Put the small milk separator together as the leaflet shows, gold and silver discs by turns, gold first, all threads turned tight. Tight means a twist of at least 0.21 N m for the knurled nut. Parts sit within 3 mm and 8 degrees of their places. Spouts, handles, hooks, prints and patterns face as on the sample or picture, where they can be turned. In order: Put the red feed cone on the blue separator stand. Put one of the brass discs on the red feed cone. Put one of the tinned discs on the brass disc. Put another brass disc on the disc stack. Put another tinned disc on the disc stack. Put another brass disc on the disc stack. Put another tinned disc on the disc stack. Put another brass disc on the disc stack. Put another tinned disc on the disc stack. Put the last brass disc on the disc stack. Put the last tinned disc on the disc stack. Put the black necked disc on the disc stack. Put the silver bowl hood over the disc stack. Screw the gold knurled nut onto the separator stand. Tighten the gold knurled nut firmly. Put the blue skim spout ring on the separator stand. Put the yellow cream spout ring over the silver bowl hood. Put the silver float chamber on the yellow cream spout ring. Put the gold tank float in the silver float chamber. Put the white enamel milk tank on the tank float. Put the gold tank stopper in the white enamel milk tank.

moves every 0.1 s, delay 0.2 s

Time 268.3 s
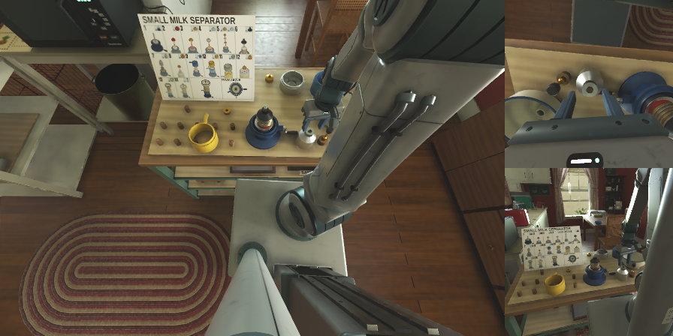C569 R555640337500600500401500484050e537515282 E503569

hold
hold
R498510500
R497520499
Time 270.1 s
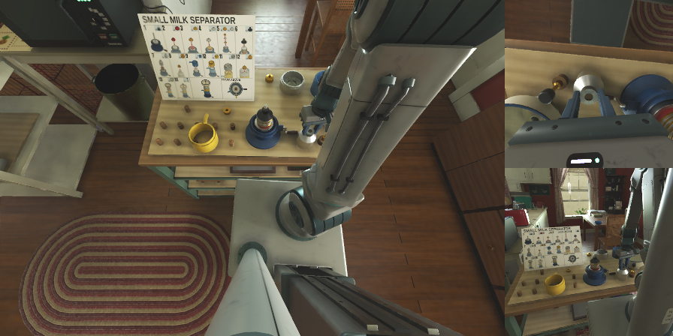C569 R554640337500600500401500484032e537515281 E503569

R479447506
R473450506
R467454508
R463457510
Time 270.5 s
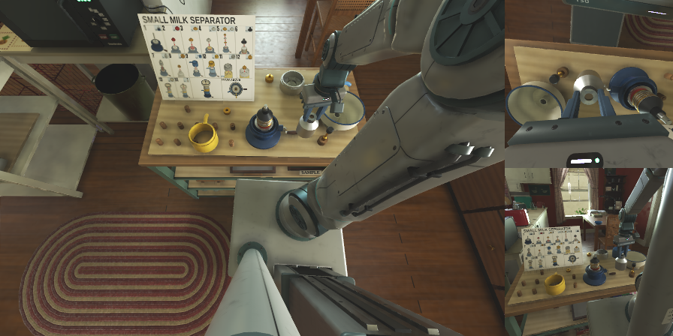C569 R546618339500600500401500484032e544512264 E503569

R458461511
R455466511
R451472511
R451480512500501500500
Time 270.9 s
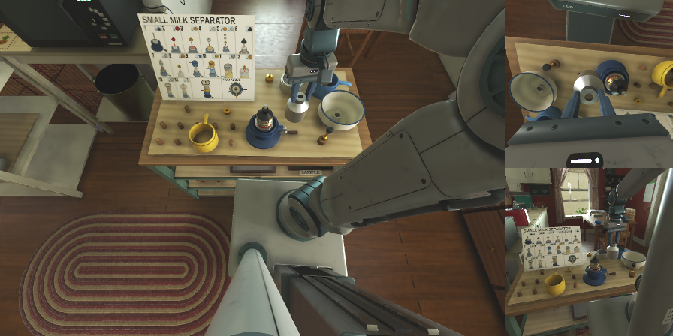C569 R529601343500600500401500484032e545512262 E503569

R461495510
R474507506
R488508503
hold
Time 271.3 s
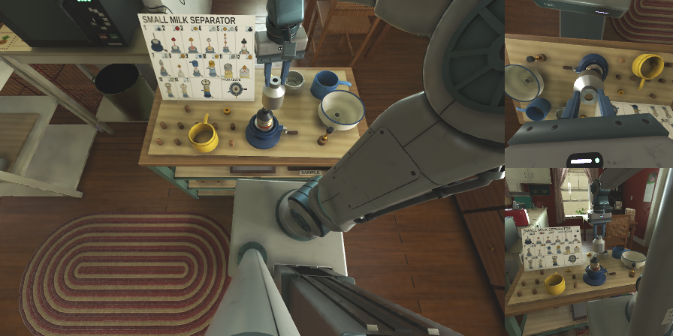C569 R513598347501600500401501485032e540512267 E503569

hold
hold
hold
R501514500
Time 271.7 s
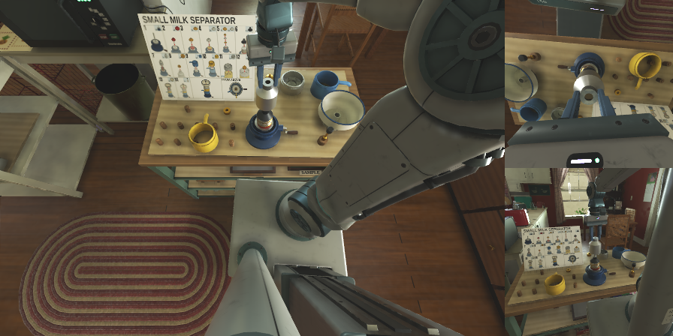C569 R511599347500600500401500485032e539513268 E503569

R501528500
R500537500
R500536500
R500532499
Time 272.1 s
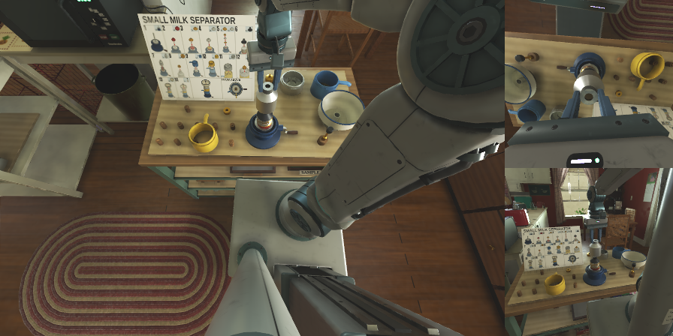C569 R512607347500600500401500485032e537513271 E503569

R500528500
R500525500
R500522500
R500515499
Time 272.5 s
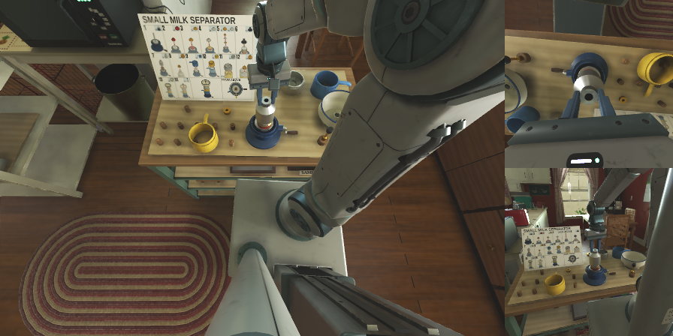C569 R512620347500600500401500485032e533514277 E503569

R500507500500499500512
hold
hold
hold
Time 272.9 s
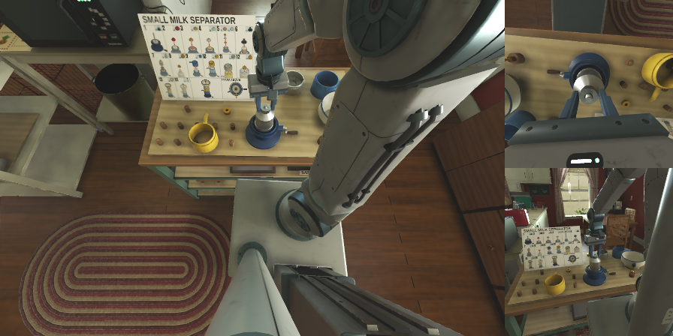C569 R512626347500600500401500484044e531514279 E503569

R500486500
R497473502500499500500
R488471508500494500500
R478481516500486500500
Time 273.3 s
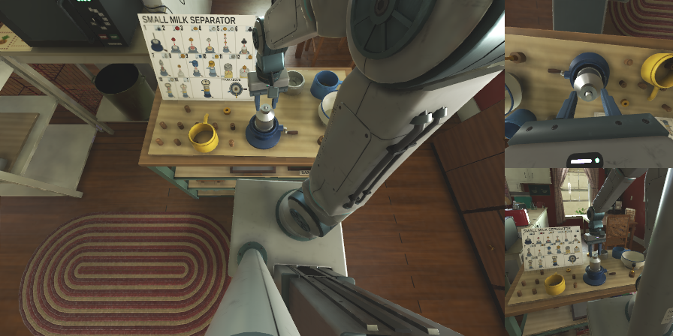C569 R511620347500600500401500484044e533514276 E503569

R468500522500475500500
R463515525500466500500e471510530
R463526526500462500500
R464531525500462500504
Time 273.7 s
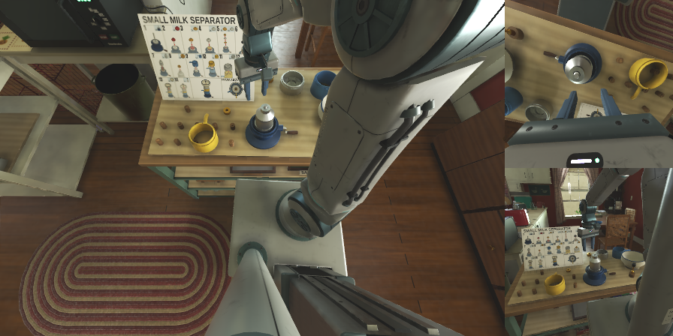C569 R499618355500600500412500453044e526516284 E503569

R468535523500462501500
R469537522500461501500
R471539521500461500500
R472541519500462500500
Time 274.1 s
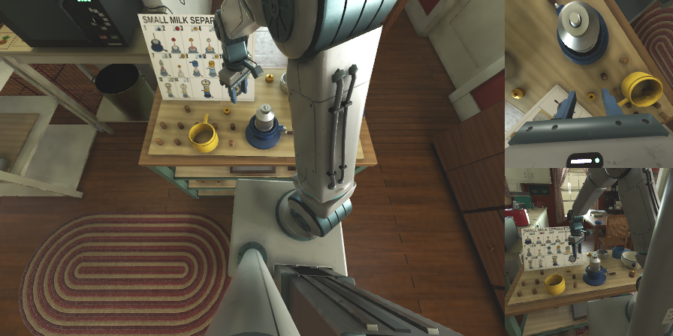C569 R483635366500600499457500410048e515524299 E503569

R475543518500462501500
R478543515500464501500
R485538511501474501500
R491530506501485500500
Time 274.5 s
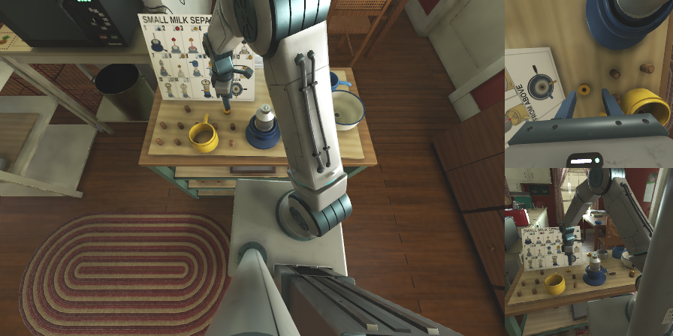C569 R473652373500600499507499400048e508535314 E503569

R497516502
hold
hold
hold
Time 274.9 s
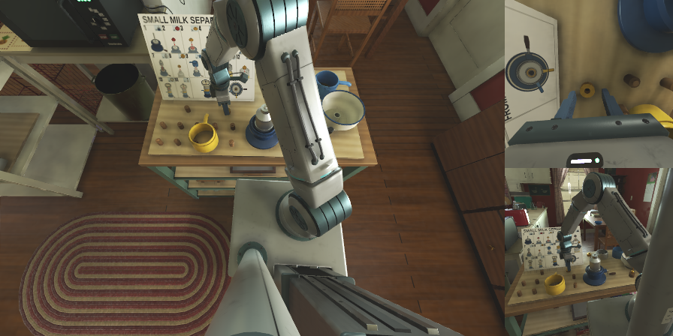C569 R472659374500600500516500401048e506540319 E503569

R500500500
hold
R500500500
hold
R500501500
R501509502e496505503
R501517504e494510507
R501515503500499500500e496509507
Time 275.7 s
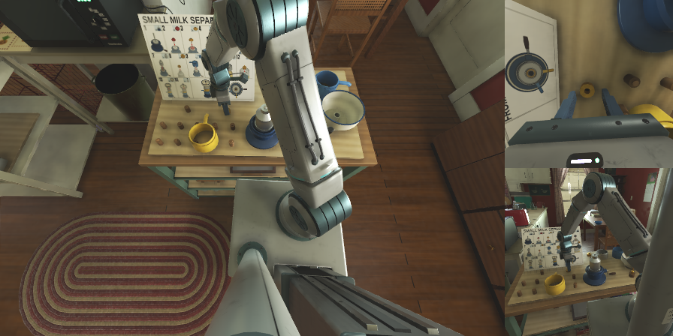C569 R472660374500600500515500401048e505541319 E503569

R501507501e499504504
R501501500e500501501
hold
R500501500500500500475
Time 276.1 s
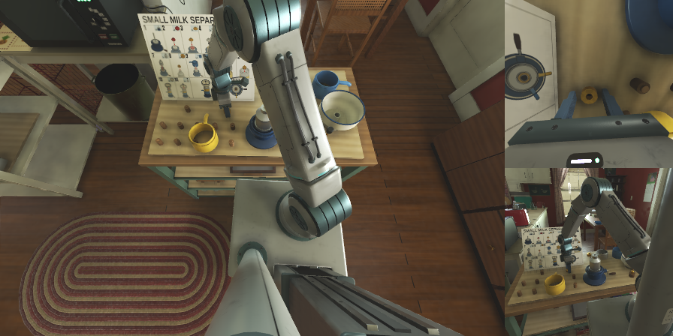C569 R472664375500600500516500401048e504543321 E503569

hold
hold
hold
hold
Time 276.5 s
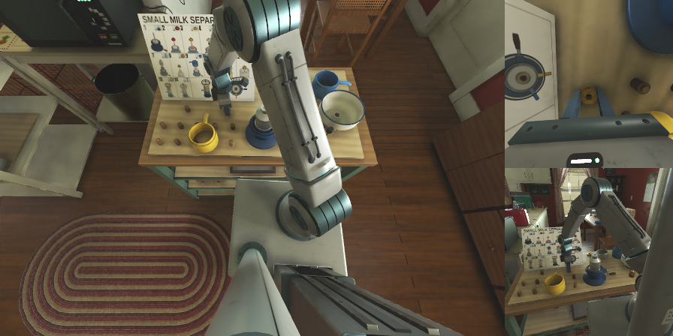C569 R472664375500600500516500401030e504543321 E503569

hold
R502483499500500500490
R505466496500498500500
R512453491500484501500
R519450487499468500500
R526450483499460500500
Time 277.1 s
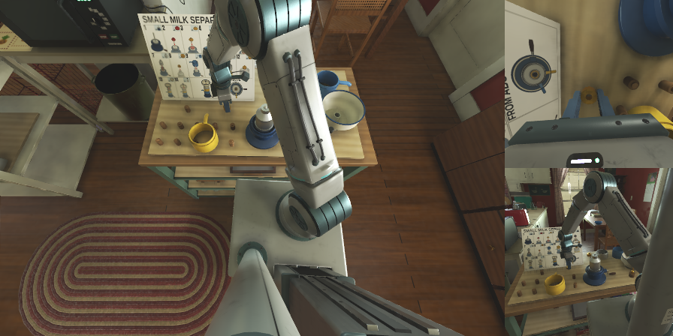C569 R476650373500600500531501405030e510536316 E503569

R529453479499458500500
R532457477499458500500
R534460476499457500500
R537462474500457500500
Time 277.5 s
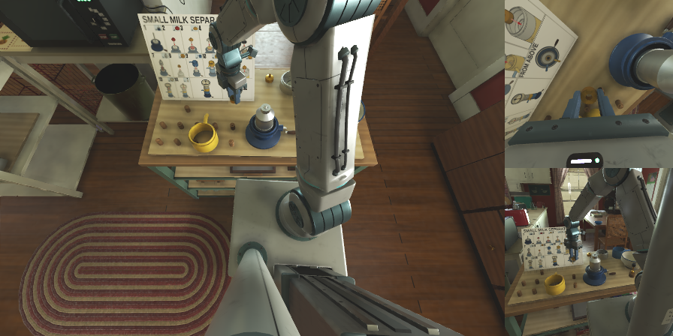C569 R486633365500600500575500433030e525524303 E503569

R538465472500458500500
R539469471499458500500
R539476472499461499500
R532489477499472500500
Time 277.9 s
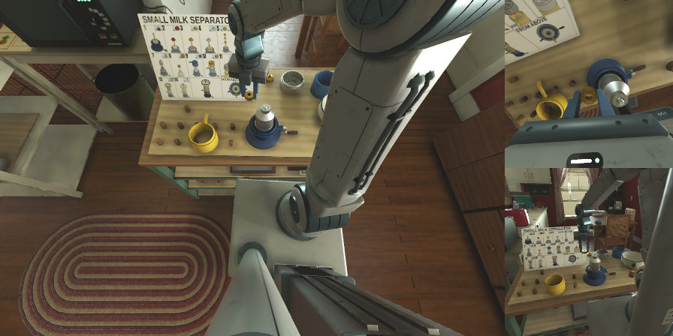C569 R502618354499600501599501489030e535515285 E503569

R521502484499485500500
R510506493
R504503498
hold
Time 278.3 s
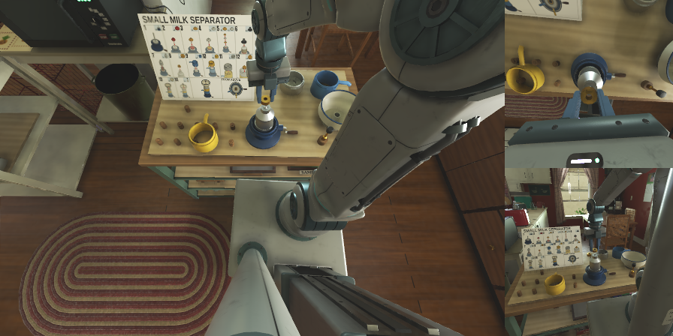C569 R512616347500600500599500516030e537513275 E503569

hold
hold
R500507501
R500513501
R500512501
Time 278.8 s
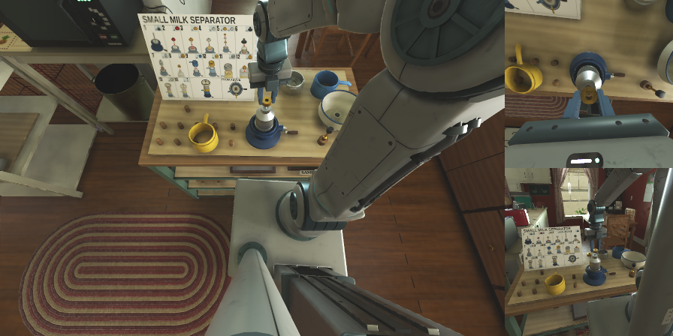C569 R512616347500600500599500515030e537513276 E503569

R500506500
hold
hold
R501502500500500499507
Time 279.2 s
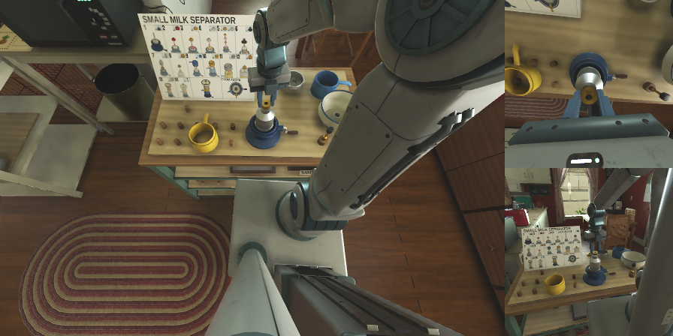C569 R512620347499600500599501515030e537514278 E503569

hold
R501502500500513500500
R501502500500536500500
R501502500501554500500
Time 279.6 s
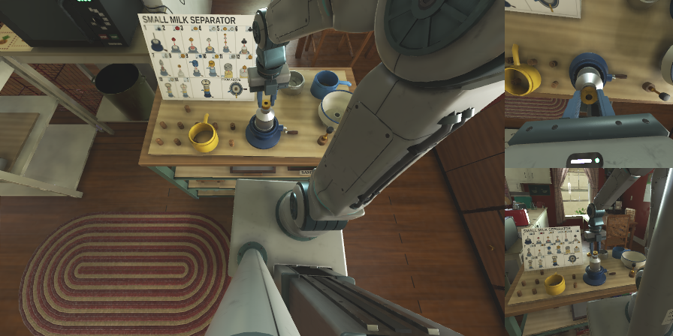C569 R512620347500600500599500514030e537514278 E503569

R500502500501561499500
R500501500500562499500
R500501500500562500500
R500501500500562500500
